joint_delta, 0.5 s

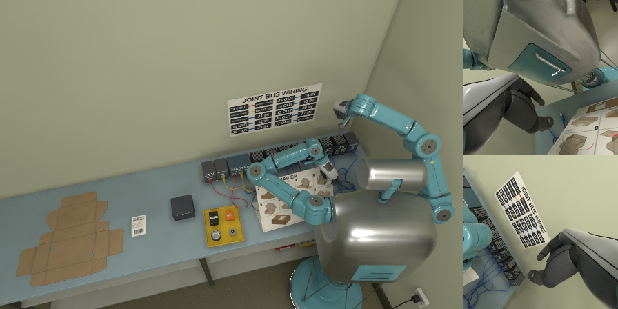R joints 155 -16 -85 48 102 -101 37, 373 107 608, 16 -28 -95, 92 39 4, 14, tips 15 26 124, 15 67 126, 7 43 74. L joints 82 52 -59 132 121 -78 -63, 283 112 286, 19 -21 -96, 75 66 1, 16, tips 15 -25 124, 15 -69 125, 7 -44 74. Torso joints 353. Base. Camera -524 515 1492, 63 5 -78, 2 -100 -5

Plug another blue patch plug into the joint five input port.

R500500500500500500500501t500500500i500500500m500500499 L500500500500499501500500t500500500i500499500m500500500 B508479436
